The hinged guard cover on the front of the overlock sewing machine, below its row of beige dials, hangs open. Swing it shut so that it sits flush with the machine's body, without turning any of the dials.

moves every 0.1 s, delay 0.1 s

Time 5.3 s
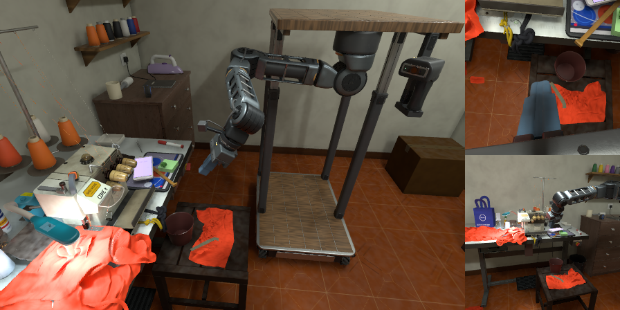C533 R473620406443582506489486598000e510556490

R451521502493509501500
R451522502493508501500
R456520501494507500500e499519490
R464516500495506500500
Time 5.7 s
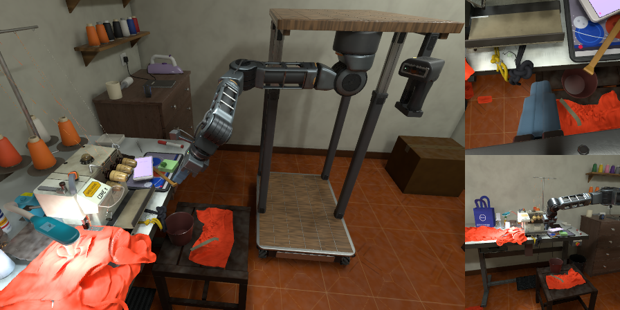C533 R451629407443582506502495600000e510565489

R475511500496505501500
R485507500497503501500
R494503499
R498500500
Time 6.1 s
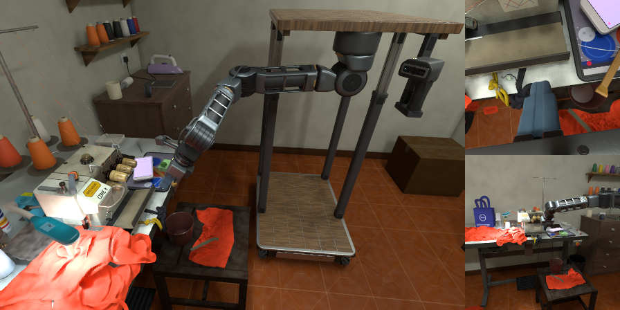C533 R441634408443582506509499600000e510570485

R501498500499500500500
hold
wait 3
R502496501
hold
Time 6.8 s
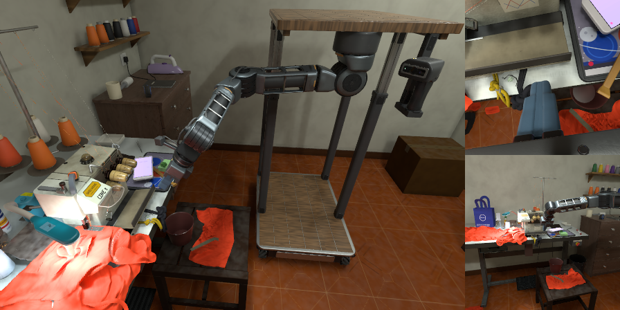C533 R441635408443582505509500600000e510571485

hold
hold
R499505502500501499500
R498514505499501498500
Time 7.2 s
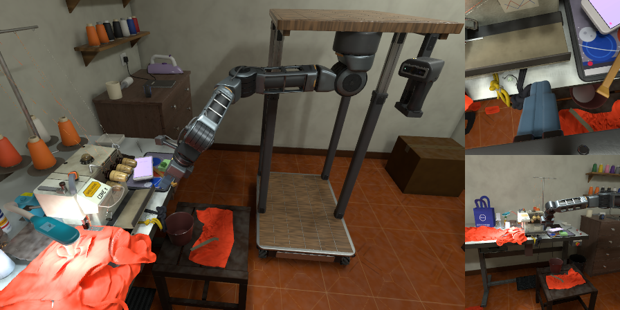C533 R441634408443582505509500600000e510571485

R495523507499501497500
R492527509500500496500
R492527508500500496500
R492523508500500496500e502512497
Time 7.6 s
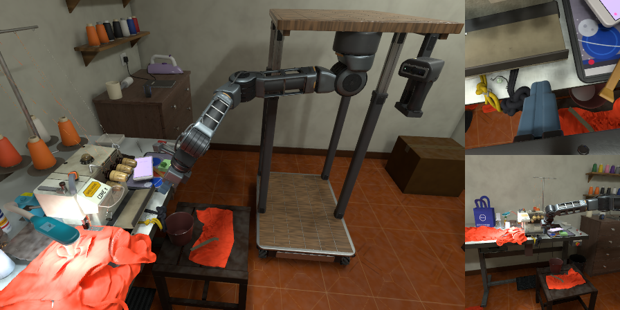C533 R439643410447584505510500600000e510576485

R492517505499500497500e501509494
R493511503e501506495
R495505501
R494500501500500501500
